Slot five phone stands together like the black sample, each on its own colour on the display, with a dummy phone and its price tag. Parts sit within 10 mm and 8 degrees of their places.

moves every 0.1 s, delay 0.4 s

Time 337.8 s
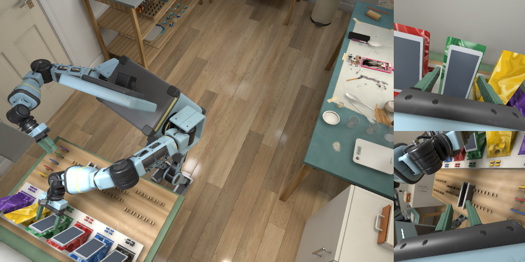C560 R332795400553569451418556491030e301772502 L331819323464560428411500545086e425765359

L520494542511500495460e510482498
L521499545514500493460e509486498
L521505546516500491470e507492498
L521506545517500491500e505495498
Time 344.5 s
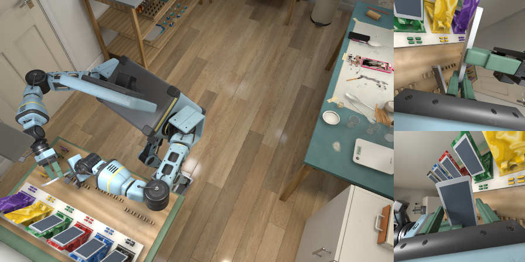C560 R342800368542557430428569512068e302769482 L350805378429569513458444571008e458769338

hold
R499500499500500501500 L502499500
R494501495500502504500 L509492499
R488502491500504508500 L517484498500500499495
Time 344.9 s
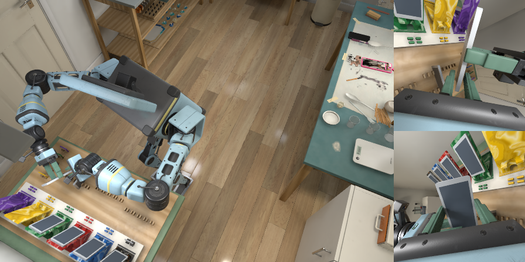C560 R342800368542557430428569513067e302769482 L350805378429569513458444571029e458769338

R483503487500506512500e505484491 L518488502500497494500
R479505483500507515500e507480488 L515497507500495489500
R476505482499508516500e509479484 L507507512500494486500
R475505483499508516500 L502514514500493484500
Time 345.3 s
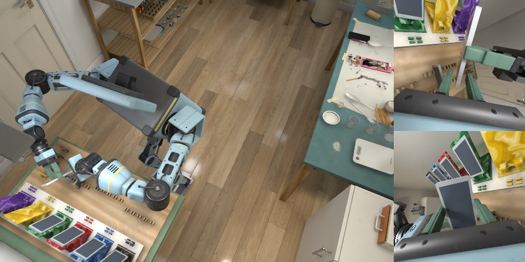C560 R341800367540558429427567513067e303769481 L351803378429569513458444571031e460768338

R475504482499508517500 L500516516500492483500
R475504483500508517500 L500516516500492484500
R476503483500508516500 L500516516500493484500
R477503483499508516500e511490480 L500517515501493484500
